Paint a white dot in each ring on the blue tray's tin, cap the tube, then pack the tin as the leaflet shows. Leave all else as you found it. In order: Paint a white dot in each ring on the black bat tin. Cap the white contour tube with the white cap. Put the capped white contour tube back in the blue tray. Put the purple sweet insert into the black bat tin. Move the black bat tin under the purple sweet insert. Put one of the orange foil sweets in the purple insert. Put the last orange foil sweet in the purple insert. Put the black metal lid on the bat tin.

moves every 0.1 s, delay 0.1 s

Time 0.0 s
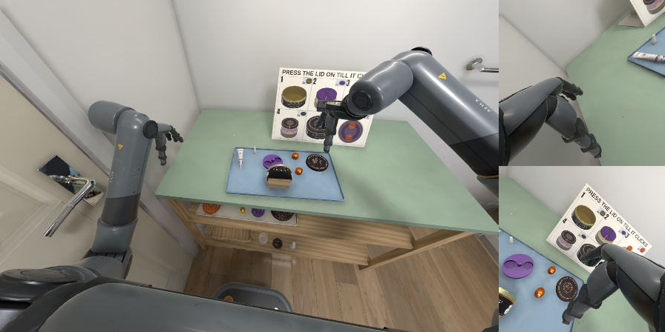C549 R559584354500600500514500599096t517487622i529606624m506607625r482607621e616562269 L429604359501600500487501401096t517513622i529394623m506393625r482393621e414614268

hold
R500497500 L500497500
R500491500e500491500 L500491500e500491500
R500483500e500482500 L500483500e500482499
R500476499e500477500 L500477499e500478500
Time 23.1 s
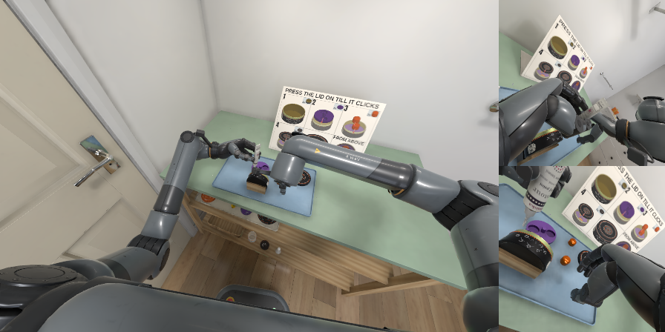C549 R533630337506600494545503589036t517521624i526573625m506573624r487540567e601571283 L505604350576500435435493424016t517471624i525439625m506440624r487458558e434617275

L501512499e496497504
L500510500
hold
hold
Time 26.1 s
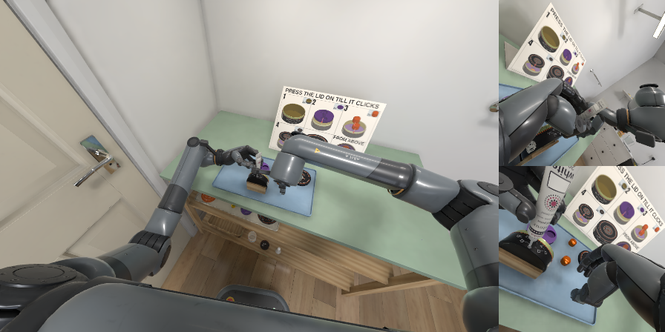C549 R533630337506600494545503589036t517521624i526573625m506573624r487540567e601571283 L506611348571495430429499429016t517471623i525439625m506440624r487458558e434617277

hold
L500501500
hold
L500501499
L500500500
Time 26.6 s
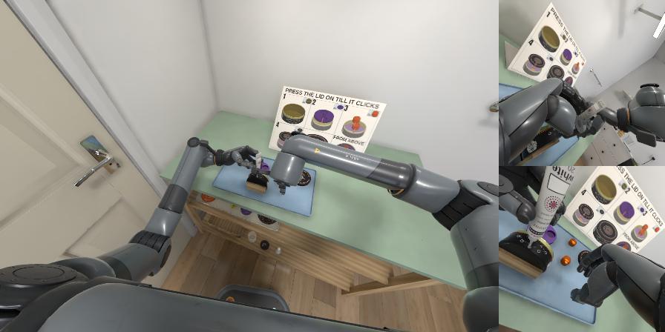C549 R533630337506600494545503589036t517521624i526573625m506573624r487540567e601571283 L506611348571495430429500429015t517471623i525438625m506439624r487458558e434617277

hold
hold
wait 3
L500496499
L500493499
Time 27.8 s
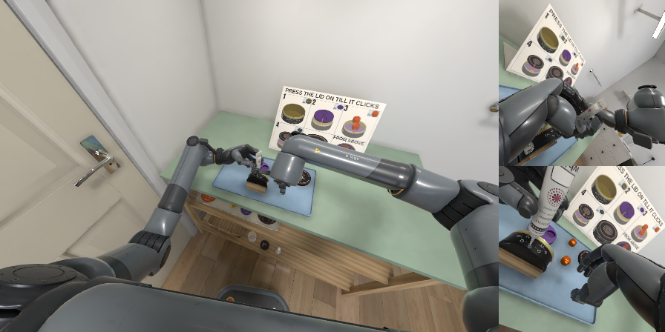C549 R533630337506600494545503589036t517521624i526573625m506573624r487540567e601571283 L506610348571495430429500429015t517471623i525438625m506439624r487458558e434617277

L500501501t501488497i499508498m500505498r500500499
hold
L500501501m500505498r500499499
hold
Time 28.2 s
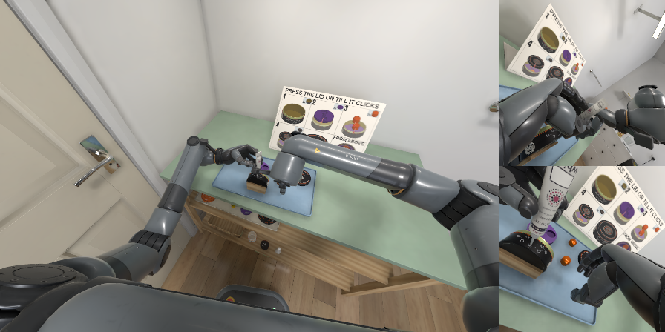C549 R533630337506600494545503589036t517521624i526573625m506573624r487540567e601571283 L506610348571495430429500429014t517470623i525439625m506440624r487458557e434616277

hold
hold
L501502499
L501504498
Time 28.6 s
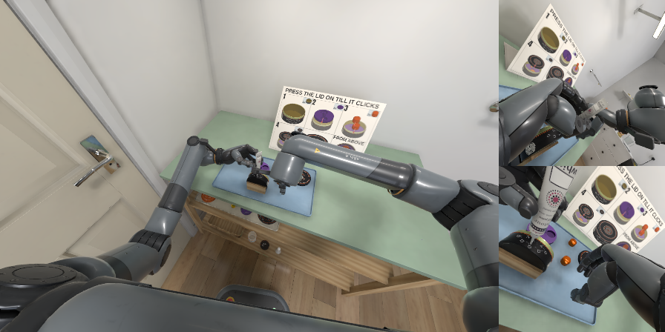C549 R533630337506600494545503589036t517521624i526573625m506573624r487540567e601571283 L506610348571495430429500429014t517470623i525439625m506440624r486457557e434616277

hold
hold
hold
L500498500
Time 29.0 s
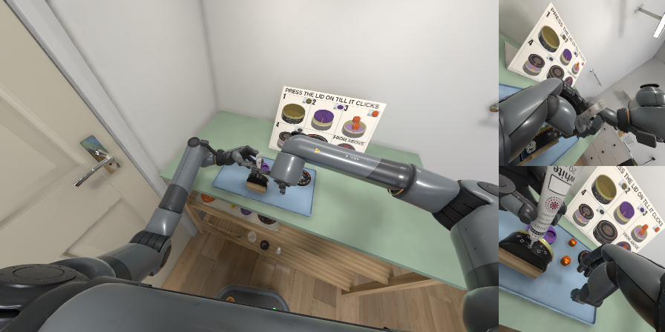C549 R533630337506600494545503589036t517521624i526573625m506573624r487540567e601571283 L507611348571495430429499429014t517470623i525439625m506440624r486457557e434617277

L499497501
L495498503
L491499505
L491500505
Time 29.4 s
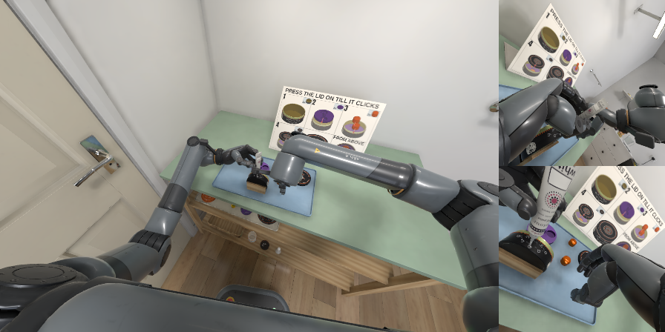C549 R533630337506600494545503589036t517521624i526573625m506573624r487540567e601571283 L506611348571495429429500429014t517470623i525439625m506440624r486457557e434616277

L494501503
L498501501
hold
hold
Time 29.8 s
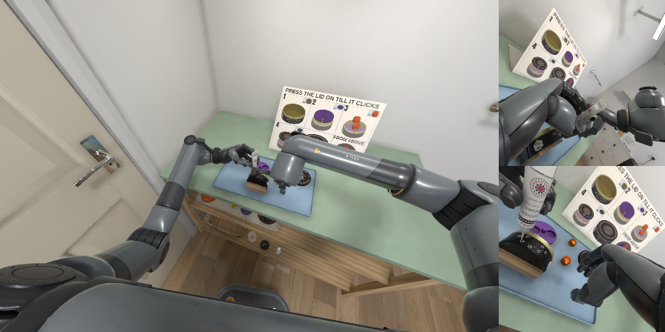C549 R533630337506600494545503589036t517521624i526573625m506573624r487540567e601571283 L503611350571495430429499429014t517470623i525439625m506440624r486457557e433616278

L500501500
L500502500
hold
hold
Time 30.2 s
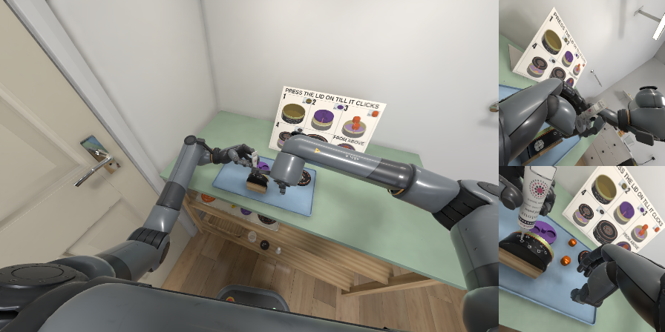C549 R533630337506600494545503589036t517521624i526573625m506573624r487540567e601571283 L503611350571495430429499429014t517470623i525439625m506440624r486457557e433616279

hold
hold
L499499501
L496500504
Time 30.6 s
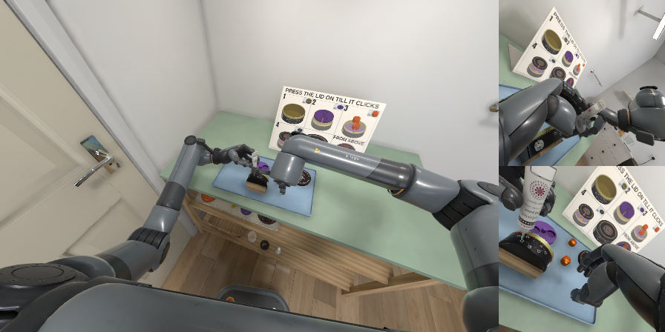C549 R533630337506600494545503589036t517521624i526573625m506573624r487540567e601571283 L503611350571495430429499429014t517470623i525439625m506440624r486457557e433616279

L494501506
L496502505
L498502504
L499501502
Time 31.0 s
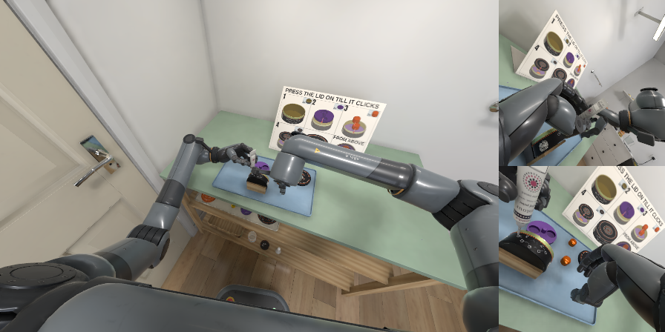C549 R533630337506600494545503589036t517521624i526573625m506573624r487540567e601571283 L501612352571495430429499429014t517470623i525439625m506440624r486457557e433615280

hold
hold
L500501499
L501502499
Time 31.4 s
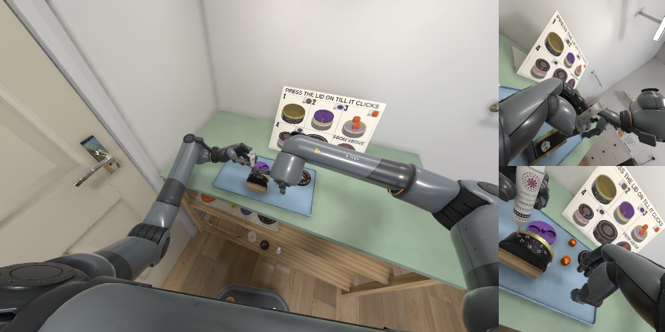C549 R533630337506600494545503589036t517521624i526573625m506573624r487540567e601571283 L501612353571495430429499429014t517470623i525439625m506440624r486457557e433614281

L501502499
hold
hold
hold
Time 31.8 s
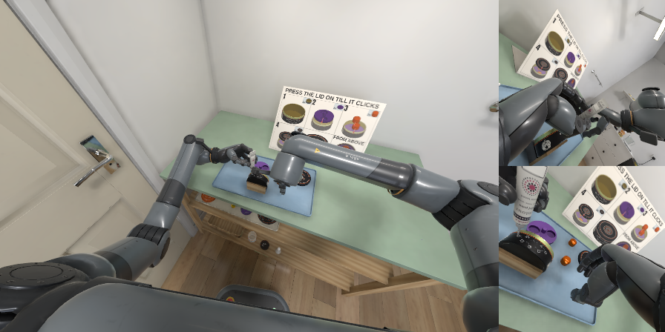C549 R533630337506600494545503589036t517521624i526573625m506573624r487540567e601571283 L501613352571495430429499429014t517470623i525439625m506440624r486457557e433614281

L499498500
L499497500
L503495500
L507495500
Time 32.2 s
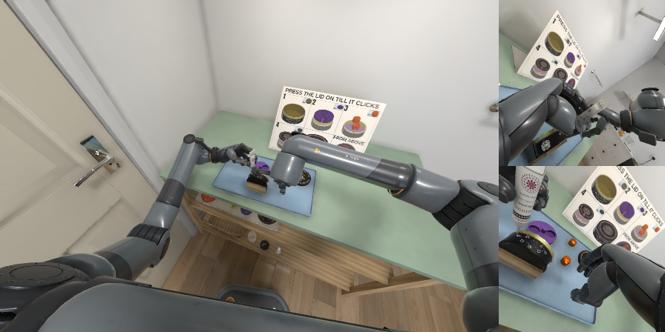C549 R533630337506600494545503589036t517521624i526573625m506573624r487540567e601571283 L501612352571495430429499429014t517470623i525439625m506440624r486457557e433614281

L508496500
L506498500
L503499500
hold
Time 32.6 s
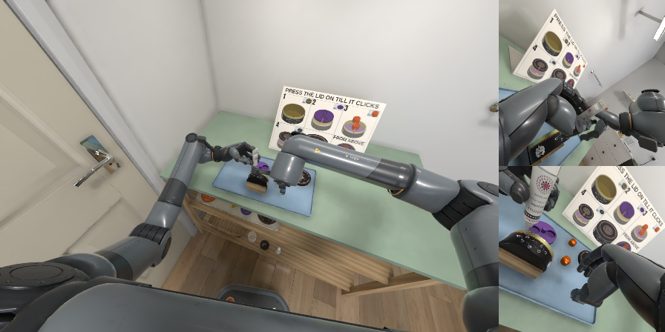C549 R533630337506600494545503589036t517521624i526573625m506573624r487540567e601571283 L504611352571495429429499429014t517470623i525439625m506440624r486457557e434614281

hold
L501501500
L502503500
hold
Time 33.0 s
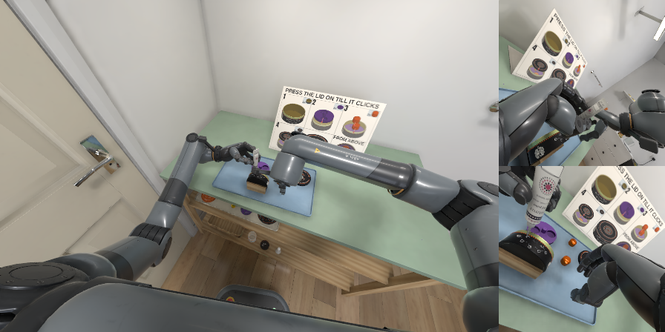C549 R533630337506600494545503589036t517521624i526573625m506573624r487540567e601571283 L504611353571495430429499429014t517470623i525439625m506440624r486457557e435614281

hold
L500500499t503488497r500500499
hold
hold
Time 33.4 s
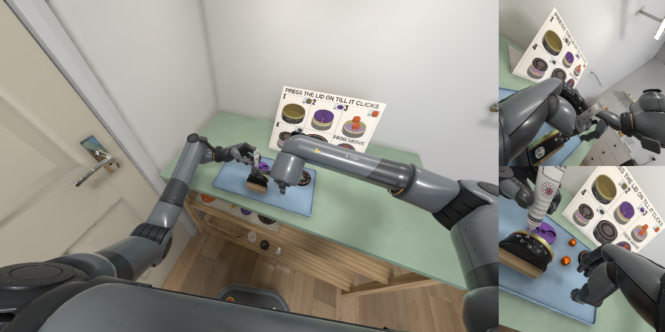C549 R533630337506600494545503589036t517521624i526573625m506573624r487540567e601571283 L505612352571495430429499429014t517470623i525439625m506440624r486457557e435614281

L500499501
L500497501
L505496498
L510497496
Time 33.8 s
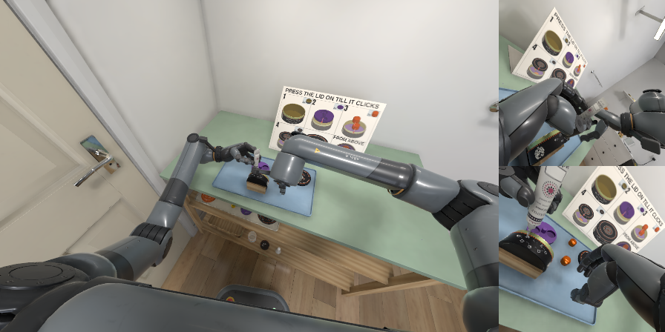C549 R533630337506600494545503589036t517521624i526573625m506573624r487540567e601571283 L505611353571495429429499429014t518470623i525439625m506440624r486457556e435614281

L513499495
L513501495
L510501496
L505501498t501489497
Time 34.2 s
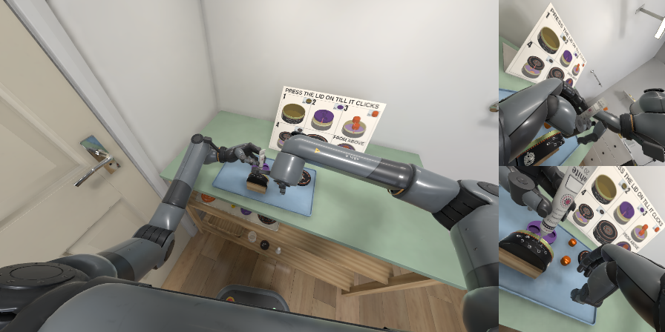C549 R533630337506600494545503589036t517521624i526573625m506573624r487540567e601571283 L510611351571496429429499429014t518470623i525439625m506440624r486457556e437615280

hold
hold
hold
L500502501
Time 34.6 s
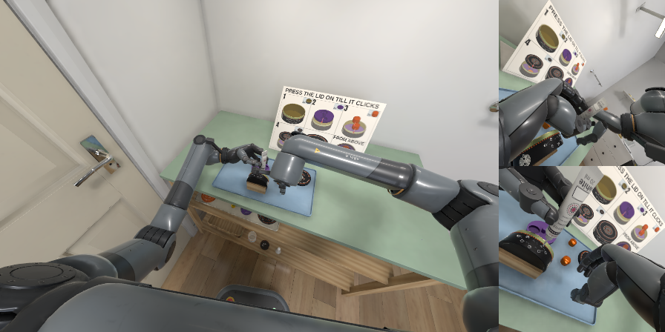C549 R533630337506600494545503589036t517521624i526573625m506573624r487540567e601571283 L511611350571495429429500429014t518470623i525439625m506440624r486457556e437616280

L499503501
L499502501
hold
hold
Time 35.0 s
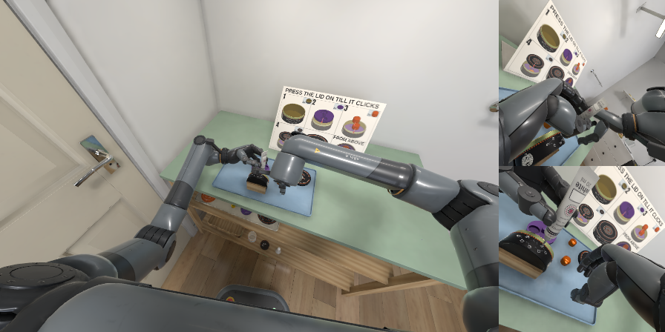C549 R533630337506600494545503589036t517521624i526573625m506573624r487540567e601571283 L511612351571495430429500429014t518470623i525439625m506440624r486457556e437615280

L501498500
L502497499
L504498497
L507501495e496501497
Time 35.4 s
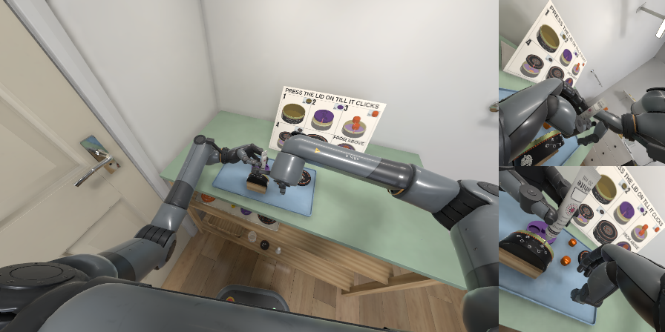C549 R533630337506600494545503589036t517521624i526573625m506573624r487540567e601571283 L511611350571495430429499429014t518470623i525439625m506440624r486457556e437615280

L507503495e494500499
L504503496e494500499
Le497500499
hold
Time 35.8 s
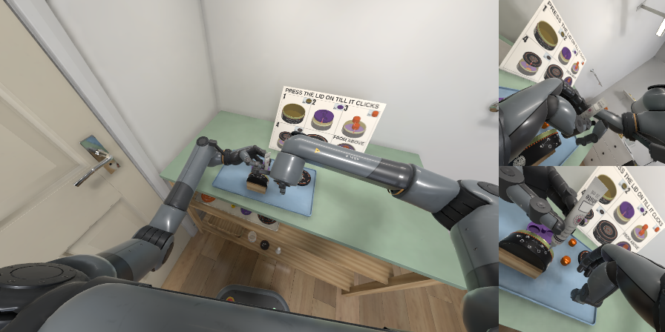C549 R533630337506600494545503589036t517521624i526573625m506573624r487540567e601571283 L514612349571496429429500429014t518470623i525439625m506440624r486457556e436615279

L500500500
hold
hold
L499501500
